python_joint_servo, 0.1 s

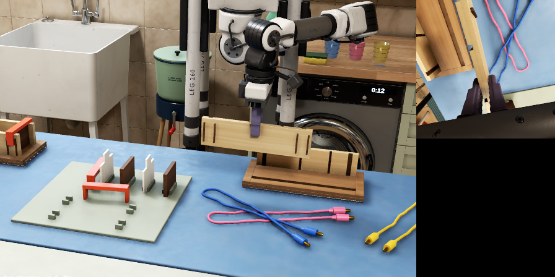R joints -68 108 81 114 70 90 -130, 667 59 186, 0 -2 -100, 99 -13 0, 12. Torso joints 660. Base. Camera 1984 64 721, -92 -8 -39, -10 99 2
arm.servo_j([-1.195, 1.881, 1.419, 1.994, 1.215, 1.563, -2.261])
arm.gripper.move(0.012)
torso.move(0.660)
base.move(0.000, 0.000, 0.000)

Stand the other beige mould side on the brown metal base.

arm.servo_j([-1.336, 1.856, 1.413, 2.046, 1.232, 1.566, -2.172])
arm.gripper.move(0.000)
